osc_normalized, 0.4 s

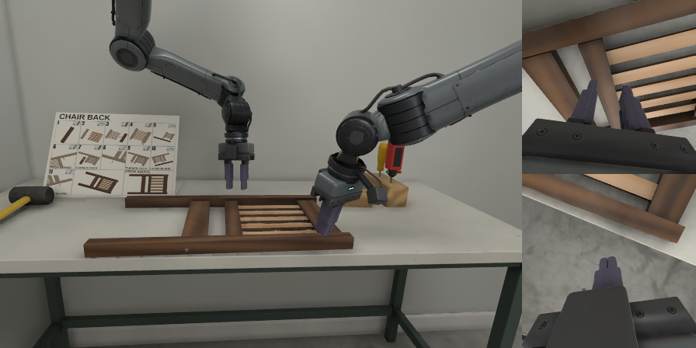R 114 -125 91, 13 24 -96, 88 -47 0, 0. L 284 174 91, -14 -10 -99, 14 -99 8, 34. Base. Camera -477 -239 349, 89 39 -25, 41 -91 4

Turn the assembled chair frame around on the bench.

[0.000, 0.000, 0.000, 0.000, 0.000, 0.000, 0.89, -0.119, -0.137, 0.000, 0.019, -0.123, -0.777, 0.28, 0.000, 0.000, 0.000]
